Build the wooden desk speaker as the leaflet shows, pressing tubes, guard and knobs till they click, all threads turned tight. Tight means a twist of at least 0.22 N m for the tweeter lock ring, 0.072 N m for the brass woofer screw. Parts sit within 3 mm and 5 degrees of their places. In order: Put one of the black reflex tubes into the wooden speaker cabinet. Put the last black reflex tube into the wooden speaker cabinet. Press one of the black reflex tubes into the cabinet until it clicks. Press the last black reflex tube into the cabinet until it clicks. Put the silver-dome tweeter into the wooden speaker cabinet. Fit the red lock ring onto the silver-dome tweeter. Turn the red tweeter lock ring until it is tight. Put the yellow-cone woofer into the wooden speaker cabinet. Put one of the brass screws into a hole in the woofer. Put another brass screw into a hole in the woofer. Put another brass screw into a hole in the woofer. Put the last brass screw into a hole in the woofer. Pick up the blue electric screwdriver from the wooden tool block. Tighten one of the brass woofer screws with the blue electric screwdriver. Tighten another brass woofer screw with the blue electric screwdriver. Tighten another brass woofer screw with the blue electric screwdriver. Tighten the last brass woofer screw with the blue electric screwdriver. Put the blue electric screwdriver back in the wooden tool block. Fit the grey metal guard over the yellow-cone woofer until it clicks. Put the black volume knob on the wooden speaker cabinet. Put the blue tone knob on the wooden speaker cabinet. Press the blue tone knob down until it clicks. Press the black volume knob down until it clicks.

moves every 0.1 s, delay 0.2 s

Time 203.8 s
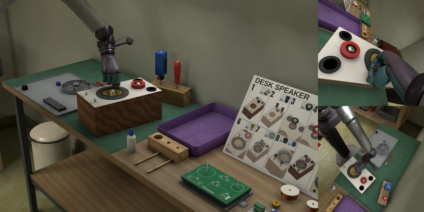C526 R456677656502600495530495405000t517534606i519555608m506543573r490540565l479539558e396559655

Ri500499499
R499499499
hold
hold
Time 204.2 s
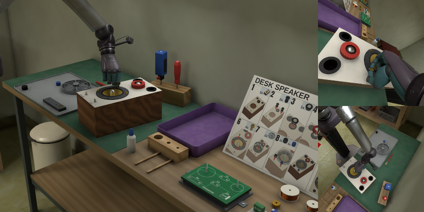C526 R457676656502600495530495405000t517534606i519555608m506543573r490540565l479539558e395558655

Ri500499500
hold
hold
R499499498
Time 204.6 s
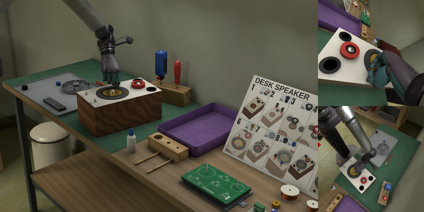C526 R457676656502600495530495405000t517534606i519555608m506543573r490540565l479539558e395558655

R499498498
hold
hold
R500500499
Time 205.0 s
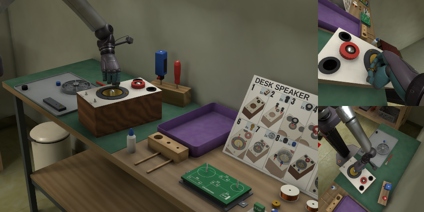C526 R456676656502600495530495405000t517534606i519555608m506543573r490540565l479539558e395558655

R500501499
R499502499
R499502499
R499502499
hold
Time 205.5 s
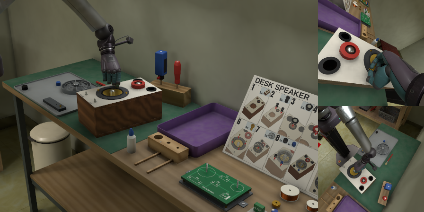C526 R457676655502600495530495405000t517534606i519555608m506543573r490540565l479539558e395558655

hold
hold
hold
hold
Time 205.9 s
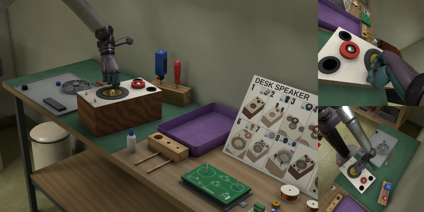C526 R456677655502600495530495405000t517534606i519555608m506543573r490540565l479539558e396559655

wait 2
R500500499
R500501499
hold
R500501499
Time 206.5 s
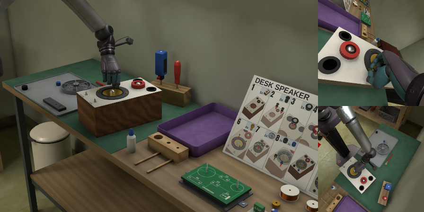C526 R457677655502600495530495405000t517534606i519555608m506543573r490540565l479539558e396559655

hold
hold
hold
R500498499
R499496499500500501500
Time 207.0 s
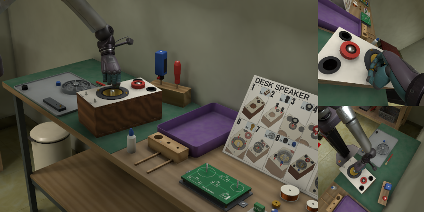C526 R457677655502600495530495405000t517535606i519554608m506543572r490540565l479539558e396559655

R500493499499499503500t501501500
R499491499498498506500
R500492499496497509500
R500495499495496511500e506510500
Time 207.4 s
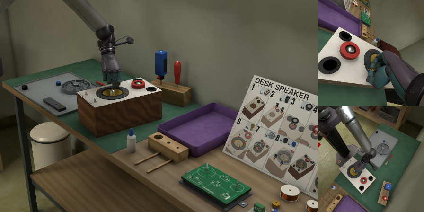C526 R457676655500600495530495405000t518535606i519555608m506543572r490540565l479539558e396558654

R501498499493495513500
R500499500493494515500
R500499500492493517500
R500500500492493518500
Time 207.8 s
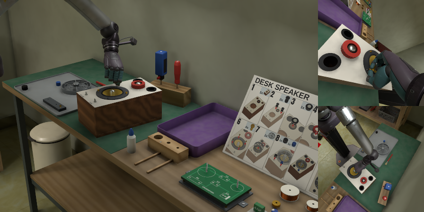C526 R456674655489599489535494407000t518535606i519555608m506543573r490540565l479539558e398561653

R501500500491493518500
R501500500491493518500
R501500500491493517500
R500501500492494516500
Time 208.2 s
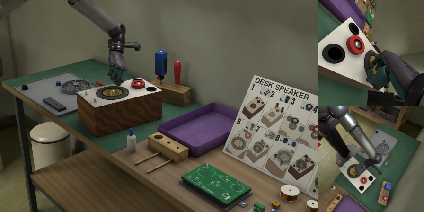C526 R456674655467591475545492411000t518535606i519555608m506543572r490540565l479539558e402568653

R500501500492494515500
R500502500493495514500
R500502500494495511500
R499502500496497509500
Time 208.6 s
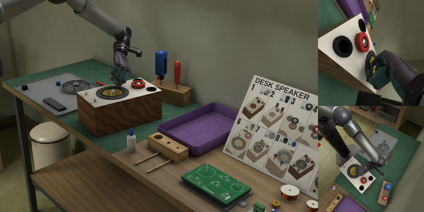C526 R456674655454582465553493415000t518535606i519555608m506543573r490540565l479539558e404579654

R499500499t499501500
R499500499499499503500
hold
Rt500501499
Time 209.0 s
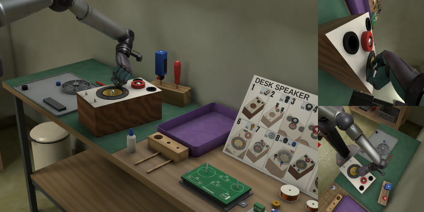C526 R456674655447573458557494418000t518535606i519555608m506543573r490540565l479539558e405586655

hold
hold
hold
R500500498502499495500
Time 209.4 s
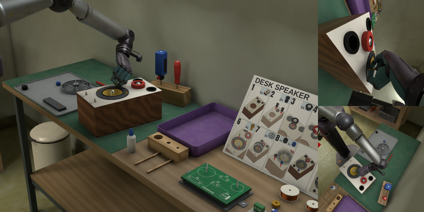C526 R456674655446573457558495418000t517535606i519555608m506543573r490540565l479539558e405587655

R500501497503498492500
R499501497503499492500
hold
R499502499
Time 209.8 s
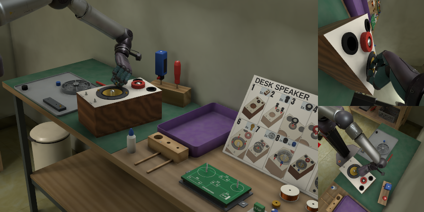C526 R456675654451576458558493419000t517535606i519555608m506543573r490540565l479539558e405584655

R500502499500500500500
hold
hold
R499499499
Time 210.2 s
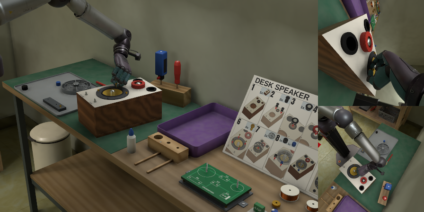C526 R456676654453578459558492419000t517535606i519555608m506543573r490540565l479539558e405582655

hold
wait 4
R498500499
Re498502504
hold
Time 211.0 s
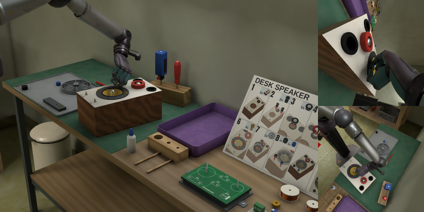C526 R456676654453578459558492419000t517535606i519555608m506543572r490540565l479539558e405582655

R499500499
hold
Rt501500500
hold
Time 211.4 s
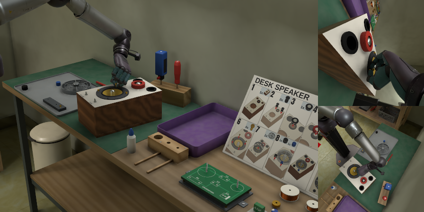C526 R456676654453578459558492419000t517536606i519555608m506543573r490540565l479539558e404582656

Ri500499500
hold
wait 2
R500499499
hold
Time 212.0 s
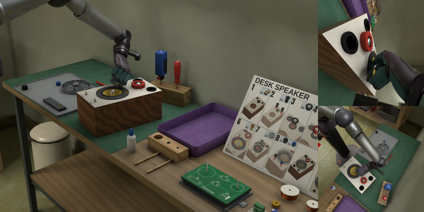C526 R456676654453578459558492419000t517535606i519554608m506543572r490540565l479539558e404582656

R500500499
hold
hold
hold
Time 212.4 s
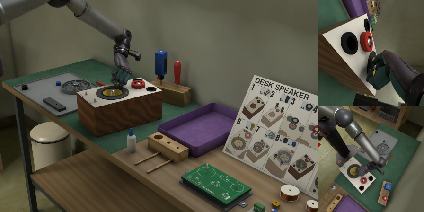C526 R456676654453578459558492419000t518535606i519554608m506543572r490540565l479539558e404582656

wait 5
Ri500499500
Rt500498500i500502500
Rt500495502i499504500
Rt500495501
Rt500497500
Rt501497500
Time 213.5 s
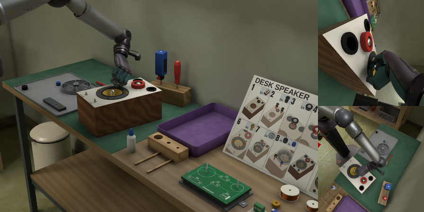C526 R456676654453578459558492419000t518534606i519556608m506543573r490540565l479539558e404582656

Ri500501500
hold
Rt500501500
Rt500503500
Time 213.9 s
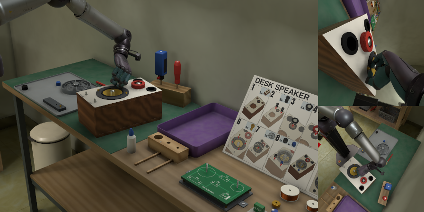C526 R456676654453578459558492419005t517531606i518558608m506543573r490540565l479539558e404582656

hold
hold
Rt500502500
hold
hold
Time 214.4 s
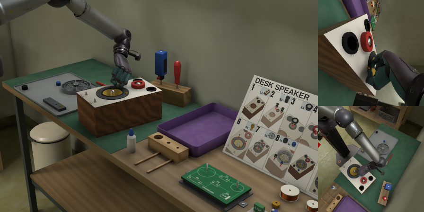C526 R456676655453578459558493419003t518532606i518559608m506543573r490540565l479539558e404582656

R500493498500498500500t499498500i499505500m500500501r500500501l500500501
R500487498501496499500t499497500
R500487499504491497500
R501492501507487495500t500499500
R501496501509483495500m500501501
R501498502509481494500
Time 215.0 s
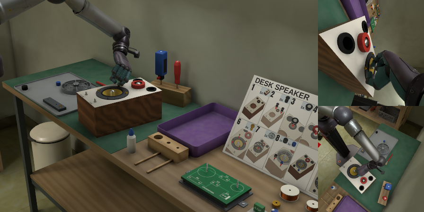C526 R456673654456579458562493422008t517530606i518563608m506543573r490540566l479539559e403577656

R501498502509480494500
R501498501509480494500
R501498501509481494500e486472498
R501499500509482495500
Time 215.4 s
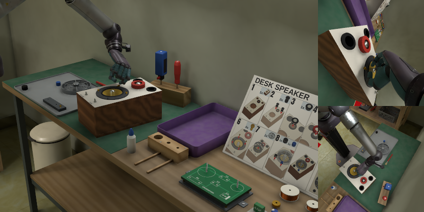C526 R458672655470586458577496436009t517530606i518564608m506544574r490540566l479539559e399565655

R501499500507486496500
R500499500505490497500
R500499500503494498500
hold
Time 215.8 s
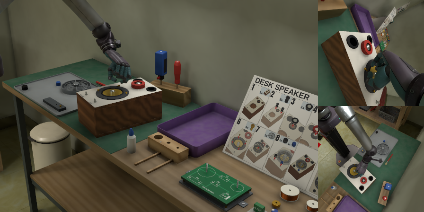C526 R459672656484591463589497454009t517530606i518564608m506544574r490540566l479539559e395556653

hold
hold
hold
hold
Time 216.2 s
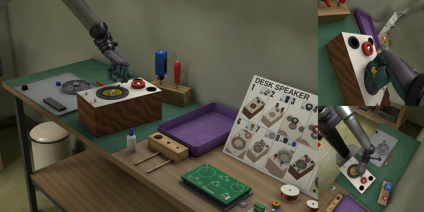C526 R459672656488593464591496459009t517530606i518564608m506544574r490540566l479539559e394554653

hold
R500505499
R500510499
R500512499
R500509500
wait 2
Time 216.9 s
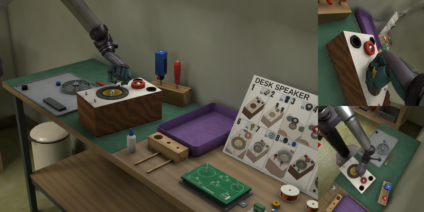C526 R459675656488593464591496459009t517530606i518564608m506544574r490540566l479539559e395556654

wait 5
R500500498
R500501498
hold
hold
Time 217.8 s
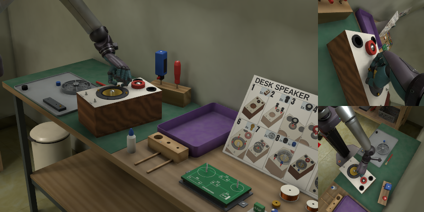C526 R459676656488593464591496459009t517530606i518564608m506544574r490540566l479539559e395557654

hold
Rt501505500i501495500
hold
Rt500504500i500495500
Rt500502500i501495500
